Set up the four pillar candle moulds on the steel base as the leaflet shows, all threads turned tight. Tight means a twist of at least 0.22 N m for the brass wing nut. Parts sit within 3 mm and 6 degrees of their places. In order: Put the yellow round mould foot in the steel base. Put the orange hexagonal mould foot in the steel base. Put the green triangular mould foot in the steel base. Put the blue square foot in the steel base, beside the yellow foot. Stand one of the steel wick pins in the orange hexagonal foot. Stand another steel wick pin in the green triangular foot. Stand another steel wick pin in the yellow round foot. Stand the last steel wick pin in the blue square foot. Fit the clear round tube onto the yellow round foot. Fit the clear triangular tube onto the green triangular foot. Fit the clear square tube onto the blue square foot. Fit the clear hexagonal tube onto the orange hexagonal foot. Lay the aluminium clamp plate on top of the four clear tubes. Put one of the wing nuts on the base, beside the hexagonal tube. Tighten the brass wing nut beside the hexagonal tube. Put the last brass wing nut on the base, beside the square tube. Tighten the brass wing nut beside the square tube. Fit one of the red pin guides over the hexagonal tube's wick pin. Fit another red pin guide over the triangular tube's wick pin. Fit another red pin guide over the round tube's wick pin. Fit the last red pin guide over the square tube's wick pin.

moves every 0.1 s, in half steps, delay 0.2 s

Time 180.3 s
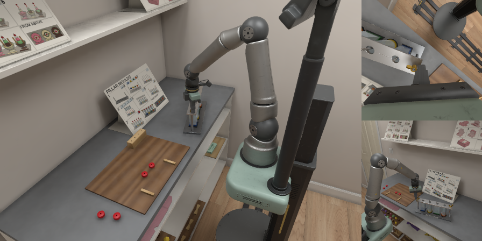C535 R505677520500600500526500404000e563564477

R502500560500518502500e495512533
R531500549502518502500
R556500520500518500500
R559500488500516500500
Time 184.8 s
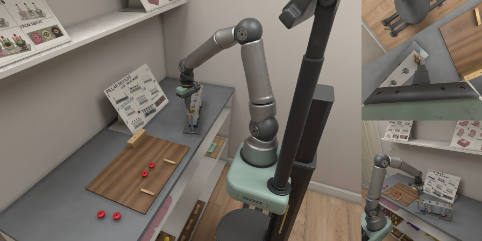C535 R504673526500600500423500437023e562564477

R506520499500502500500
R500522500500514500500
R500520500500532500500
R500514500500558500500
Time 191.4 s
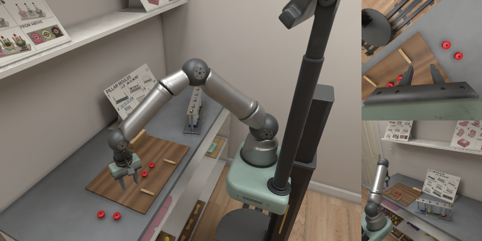C535 R437693408500600500422500437044e507593449

R456534422500476502500
R470532445500488500500
R481524472
R493512491
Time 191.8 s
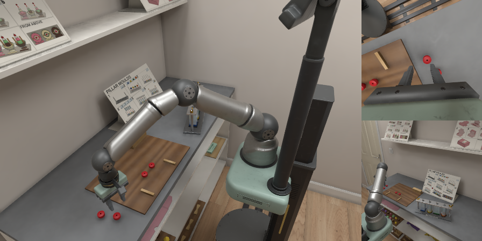C535 R428700393501600501434501425044e497608439

hold
hold
hold
hold
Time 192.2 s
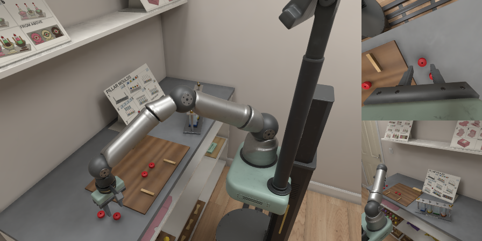C535 R427702391500600500434500425044e497609438

R500522498
R500544496498498502500
R500550498
R500540500
R500524500
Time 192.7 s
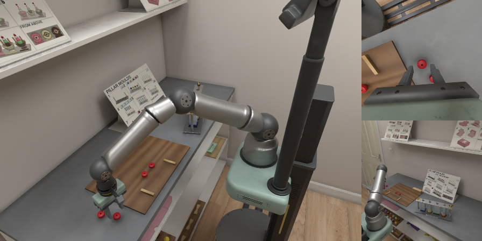C535 R427708391500600500435500424044e495612438

hold
hold
R500500500500500500460
R500500500500500500460
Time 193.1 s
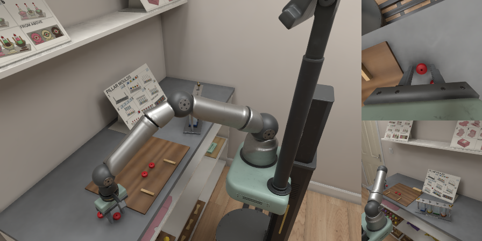C535 R427712391499600500435499424044e495614437

R500500500500500500472
hold
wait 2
R503484506
R506466515
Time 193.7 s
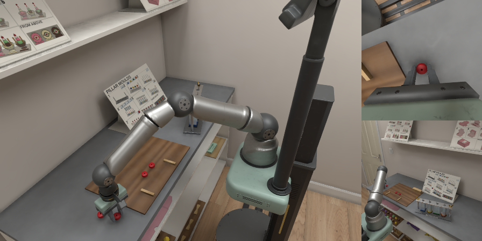C535 R427712391499600500435499424028e495614437

R519456546
R532456575e529438561
R540460592500498498500
R542466596500496498500
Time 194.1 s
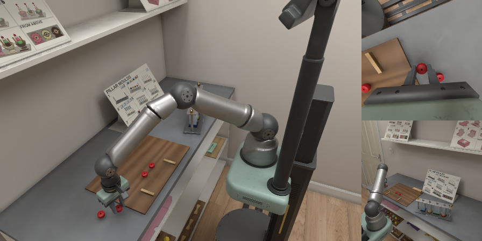C535 R431704400499600500435499424028e499604445

R542472598500496498500
R542474598502496500500
R542476598502496500500
R542476598500496498500e548458559
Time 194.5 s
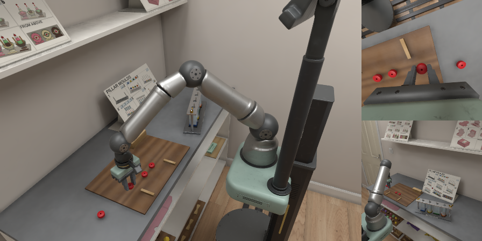C535 R442696424499600500438499422028e509591459

R543478600500496498500e548464559
R543480600500496498500
R543478600500496500500
R543478600500496500500
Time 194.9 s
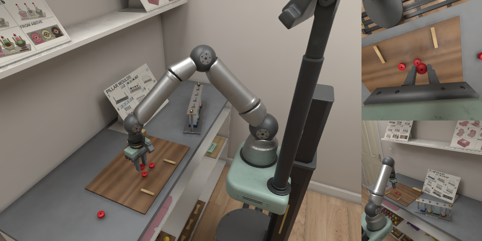C535 R452692446499600500440499420028e520582470

R542478598502496498500
R542478598502496498500
R543478600500496500500
R543478600500496500500e554482533
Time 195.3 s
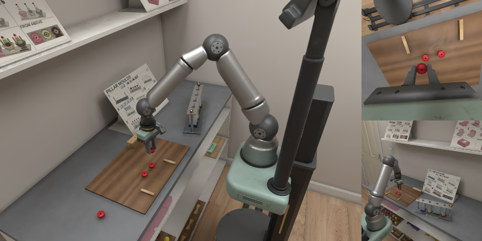C535 R462687468500600500443500418028e533575478

R542478598500496500500
R542478598500496500500
R543478600500496498500
R541478600502496498500
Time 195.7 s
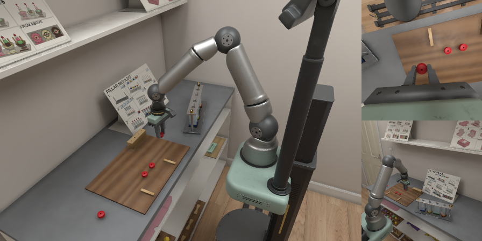C535 R471682490499600499445499416028e545572483

R542478598502496500500
R544478598500496500500
R543478600500496500500e535500527
R541480600500496500500
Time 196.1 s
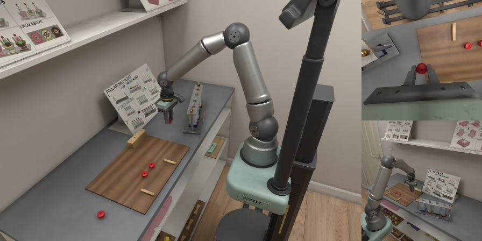C535 R480677509499600500448499415028e553570487

R543478600
R542478598502496500500
R542478598
R542478598500496500500
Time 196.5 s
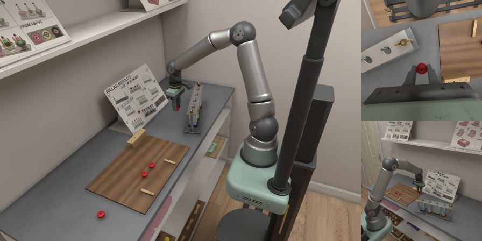C535 R489673531499600500450499413028e560571492

R543478600500496500500
R543480600500496500500e520518540
R542480598500496500500e519522544
R543480600502496498500e516524543
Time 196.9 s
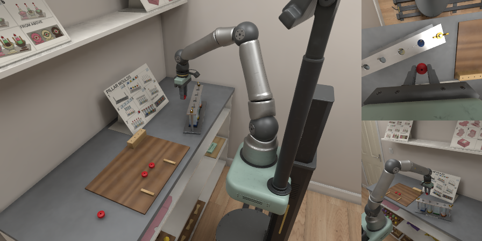C535 R499668552499600499453499412028e564573500

R543482600502496498500
R543484600500496500500
R543486600
R542492596
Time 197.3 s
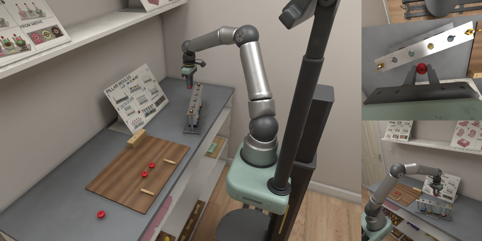C535 R509664574500600499456499410028e567580510

R532504573
R521512546
R508508521
R503502508
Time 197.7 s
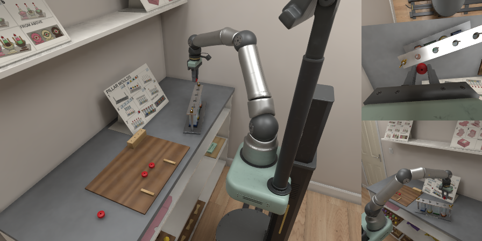C535 R517664591500600499456499410028e568587518

hold
hold
hold
R514508495500498500500
R525516491
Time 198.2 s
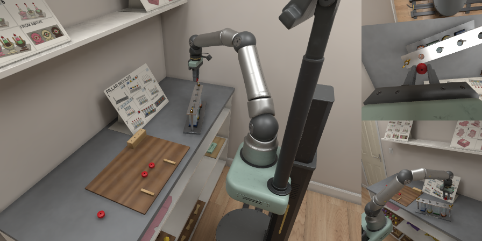C535 R517664591500600500456500410028e568587519

R523528494
R512538497
R504540498
R498534500
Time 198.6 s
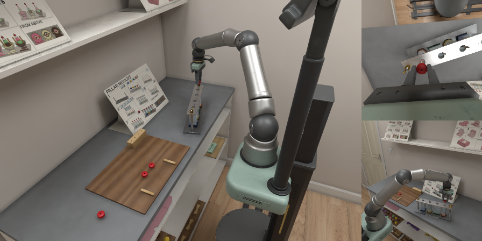C535 R521671590500600500457499410028e570587518

R492530501502500500500
R490530501
R494526501e499512512
R498522500
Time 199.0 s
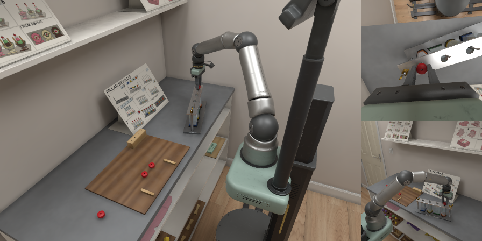C535 R520677590500600500457500410028e569588520

R500512500
hold
hold
hold
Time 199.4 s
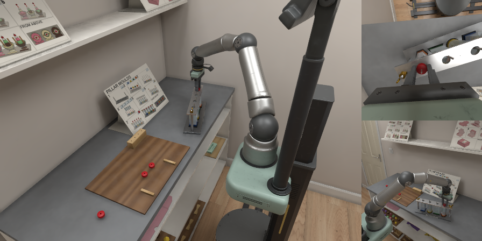C535 R519680590500600500457500410028e569590521

R500502500500500500511
hold
hold
hold
R498488500
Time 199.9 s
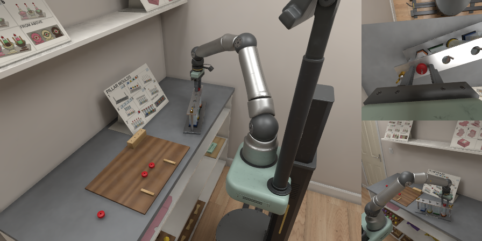C535 R519680590500600500457500410039e569590521

R498468498
R488454477500500500506
R472454445
R457466418500502500500
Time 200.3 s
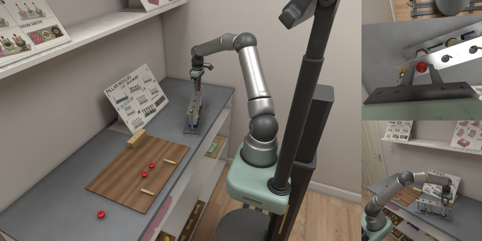C535 R519676589500600500457500410042e569587519

R450482407
R448496403498504500500
R447504401e486474461
R447510401500504500500e484478463
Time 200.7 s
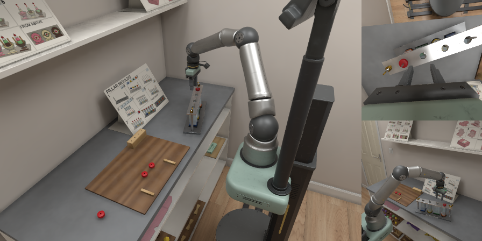C535 R509670571500600501456500410045e566578508

R447514401500504500500e480480464
R445514401500504500500e476484466
R448514403500504500500
R447516401498504500500
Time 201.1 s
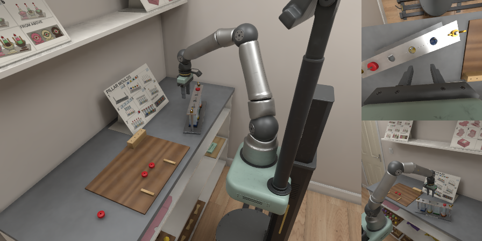C535 R496672547500600501453501412045e562574500

R447516401498504500500
R448516403500504500500
R447514401500504500500
R447514401498504500500
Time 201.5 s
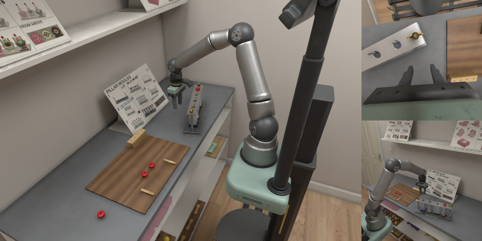C535 R485676528500600500450500413045e555572493

R447516401498504500500e466506485
R446516403500504500500e462508486
R448514403500504500500e458508482
R447514401500504500500
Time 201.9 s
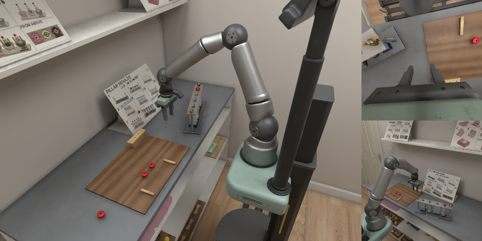C535 R473679507500600500447500415045e547573489

R447516401500504500500
R445516401500504502500
R447516401498504502500
R448514403498504500500
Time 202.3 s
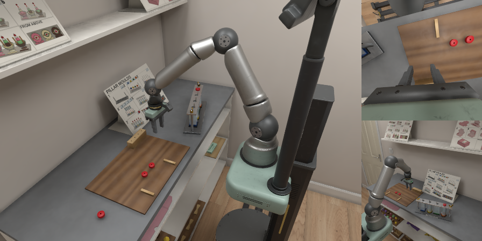C535 R461682485501600501445501417045e536576483

R448516403500504500500e445528474
R447516401500504500500
R447516401500504500500
R447516401500504502500
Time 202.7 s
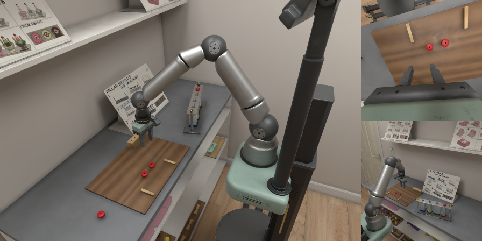C535 R448686461500600500442500419045e524581477

R448514403500504502500
R448514403500504500500
R445516401498504500500
R447516401e448550449
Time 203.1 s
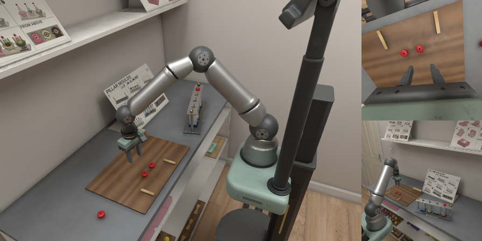C535 R438689442500600501439501421045e511589467

R447516401500504502500e450556445
R447518401500504502500e451562437
R448520403500504502500e455568432
R448522403
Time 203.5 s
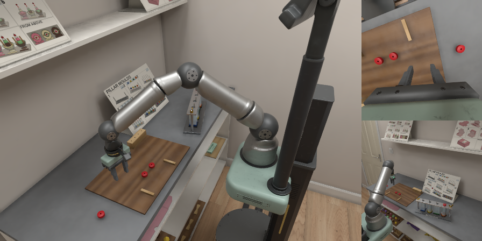C535 R424693418500600500437500423045e500602454

R448528403500502500500
R457530418
R470532445
R483522472
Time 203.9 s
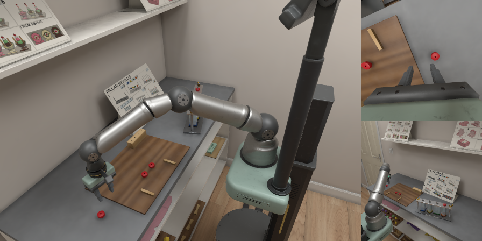C535 R414698399501600500435501424045e492621437

R493510489
R498502498
hold
hold
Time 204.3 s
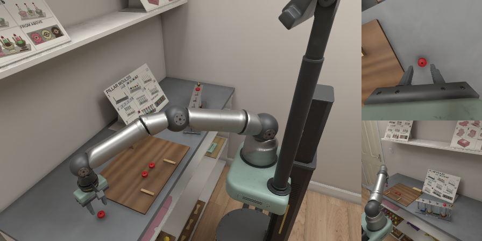C535 R411702394501600500435501424045e490627433

hold
R500522500498502502500
R500544498
R500550500
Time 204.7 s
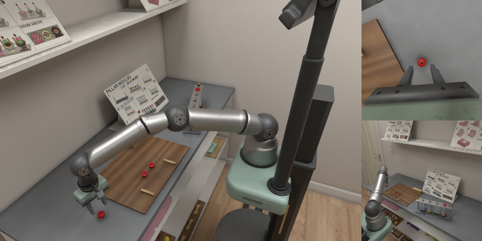C535 R411704394500600500435500424045e490627433

R500540500
R500522500
hold
R500500500
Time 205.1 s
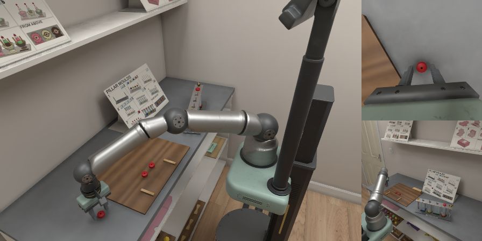C535 R411712394500600500435499424045e489630433

R500500500500500500460
R500500500500500500460
R500500500500500500472
hold
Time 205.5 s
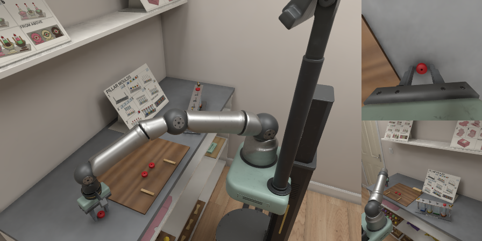C535 R411712394499600500435499424028e489630433

hold
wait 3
R503482506
R508464515
R525454544
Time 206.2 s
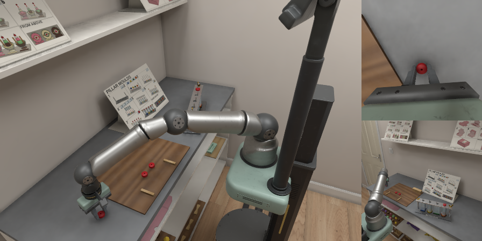C535 R411711394499600500435499424028e489629434

R539456570
R550460589e531408581
R552466593e534418579
R552470595e540428572
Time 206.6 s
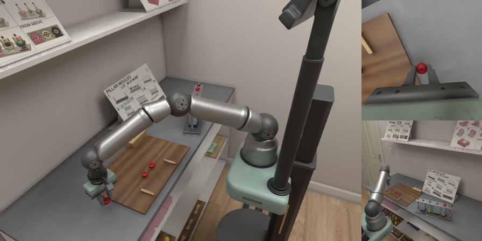C535 R420701410499600500435499424028e495611447

R552472593
R552476595
R552476595
R552476595
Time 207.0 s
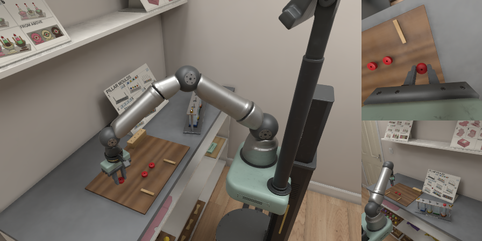C535 R432695431499600500435499424028e505596461

R552476595
R552478595e553458549
R552478595e555464547
R552476595e556466540
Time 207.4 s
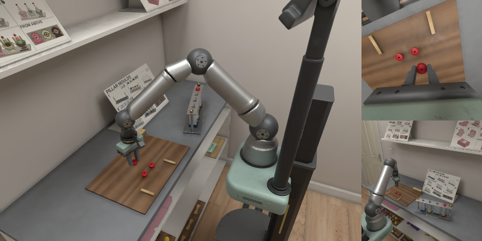C535 R444690452499600500435499424028e517585472

R552476595e558468534
R552478595e558470532
R552478595
R552476595
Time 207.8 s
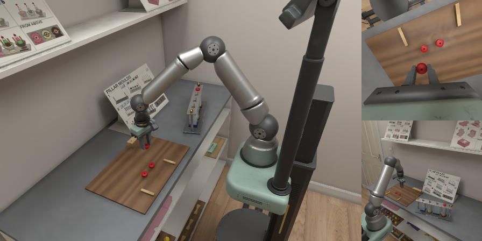C535 R454685470499600499435499424028e530578480

R552476595
R552478595
R552478595
R552476595
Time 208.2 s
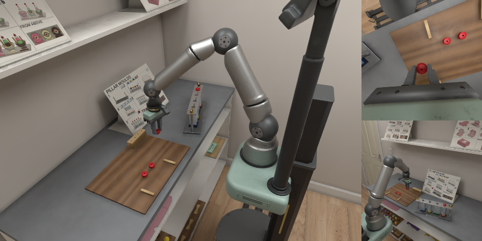C535 R468679494499600499435499424028e543573484

R552476595e544490520
R552478595
R552478595
R552478595
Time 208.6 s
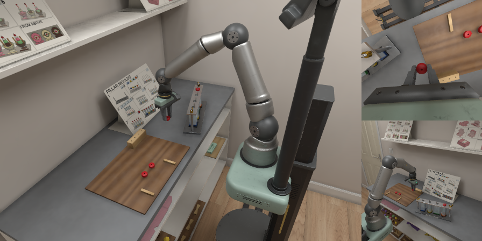C535 R478675512499600499435499424028e552570488

R552478595
R550478595
R552476595
R552478597e525508530
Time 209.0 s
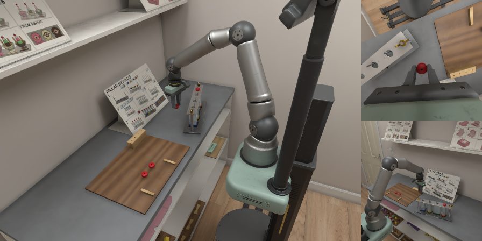C535 R491669535499600499435499424028e559570491

R552478597e525512532
R552480597e521514532
R552482593e518516534
R552486595e516518539
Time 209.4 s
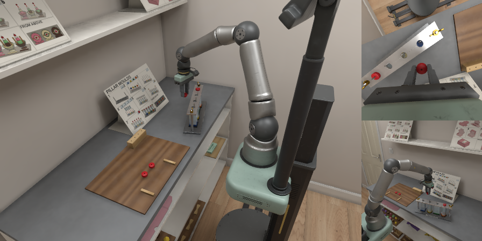C535 R502665554499600499435499424028e564572498

R552492593e514522541
R540502572e510522535
R525510546e507518525
R510508521
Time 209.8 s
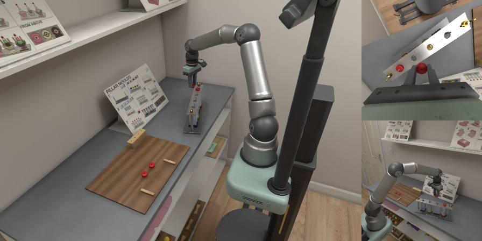C535 R512663573499600499435499424028e567577506

R503504506
hold
hold
hold
R515504486
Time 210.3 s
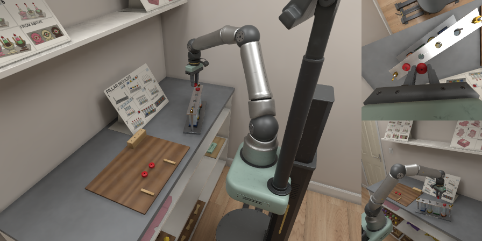C535 R514665575499600500435499424028e568578508

R526512477
R524526479
R513540487
R504542496500502498500
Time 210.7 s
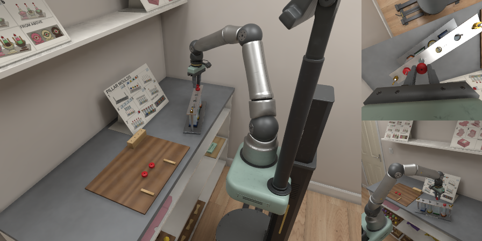C535 R518668572499600500435499424028e570576505

R498534502
R491530511
R488526515
R491524509
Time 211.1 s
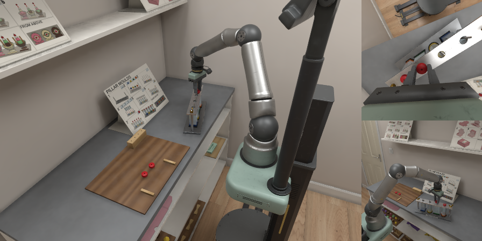C535 R517676572500600500434500425028e568578508

R496522502
R500514500
hold
hold
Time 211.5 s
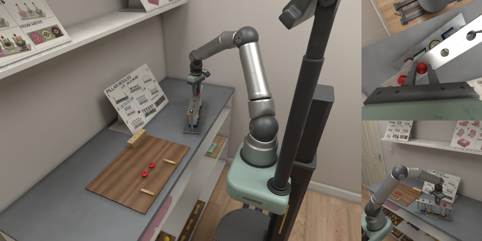C535 R516680573500600500434500425028e567580511

R500502500500500500511
hold
hold
hold
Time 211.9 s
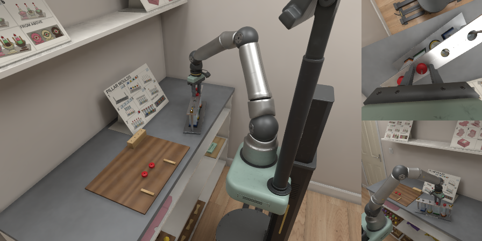C535 R516680573500600500434500425039e567581511

R500488500
R498470498
R490456481502498500506
R477450452
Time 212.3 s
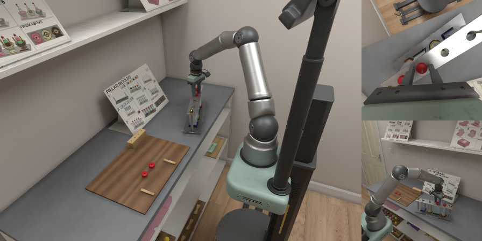C535 R516677573500600500434500425039e567580510

R462458426500496500500
R455474412e495472454
R454488406500494500500
R454496404500494500500
